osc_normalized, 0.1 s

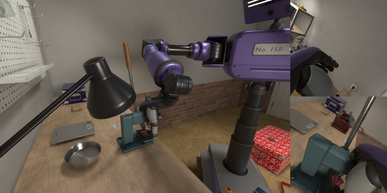R 620 -712 46, 8 -10 -99, -71 -70 1, 20, tips 28 49 195, 29 116 197, 11 76 130, -17 70 115, -37 68 104. L 724 4 660, 24 -90 -35, -97 -23 -8, 168, tips 26 19 216, 37 -182 218, 7 -183 219, -22 -184 213, -49 -181 180. Camera 1214 -529 459, -90 -29 -32, -30 95 -1

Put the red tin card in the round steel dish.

[-0.004, 0.000, 0.002, 0.000, 0.000, 0.000, 0.75, 0.000, 0.000, 0.000, 0.000, 0.000, 0.000, 0.000, 0.000, 0.000, 0.000, 0.000, 0.000, 0.000, 0.000, 0.000, 0.000, 0.000, 0.000, 0.000, 0.000, 0.000, -1.00, 0.000, 0.000, 0.000, 0.000, 0.000, 0.000, 0.000, 0.000, 0.000, 0.000, 0.000, 0.000, 0.000, 0.000, 0.000]
